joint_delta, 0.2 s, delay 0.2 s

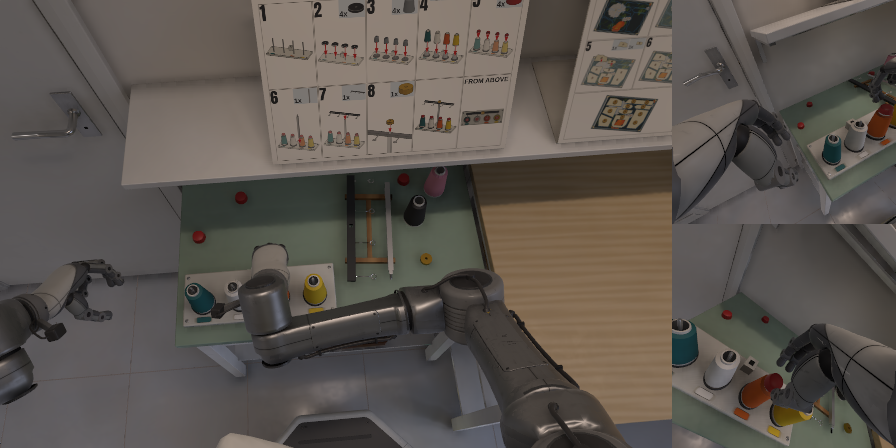R joints 44 11 -83 102 6 -97 95, 490 105 883, 1 -2 -100, 100 0 1, 35, tips 14 25 134, 26 76 135, 6 77 135, -11 44 70. L joints 0 91 -45 124 25 -15 76, 454 400 953, -3 -34 -94, -100 9 0, 47, tips 13 -19 134, 26 -82 135, 7 -82 135, -11 -44 71. Torso joints 849. Base. Camera 151 -5 1884, 41 -3 -91, -8 -100 0

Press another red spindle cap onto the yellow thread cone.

R507577520517513561476501t500499500i500500500m500499500r500500501 L500500500500500499500501t500500500i500500500r500500500 B500500500
